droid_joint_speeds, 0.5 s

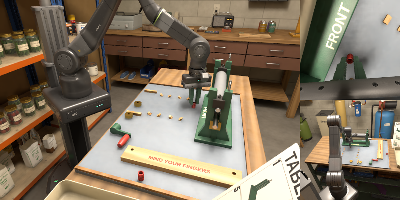R joints -41 50 72 0 58 -111, 542 325 45, 0 0 -100, -48 -88 0, 16. Torso joints 470. Base. Camera 1025 -314 468, -68 56 -47, 64 77 -1

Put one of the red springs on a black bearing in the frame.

[0.00, -0.19, -0.12, 0.00, 0.32, -0.03, 0.88, 0.000, 0.000, 0.000, 0.000]
